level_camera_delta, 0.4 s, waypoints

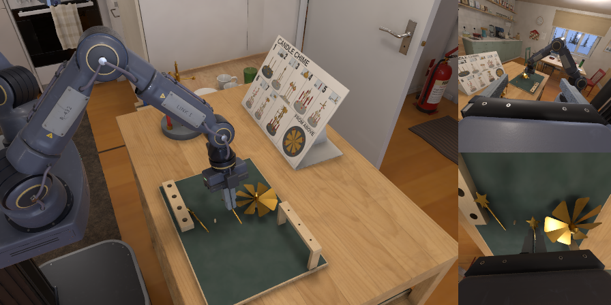R -6 762 647, 13 97 -22, 87 -1 49, 3. L -492 368 1120, 72 9 -69, -68 -12 -72, 110. Base. Camera 827, -1 66 75, 100 1 0

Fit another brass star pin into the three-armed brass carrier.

R469419612538500520502 L500500500500500500500 B500500500
